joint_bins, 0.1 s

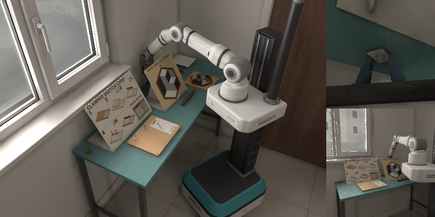R joints 76 72 64 0 44 -37, 224 -651 39, 0 1 -100, 63 78 1, 30. Torso joints 601. Base. Camera 1081 919 1231, -41 -66 -63, -85 53 -1

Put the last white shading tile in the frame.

128 130 127 128 127 128 1 128 128 128 128
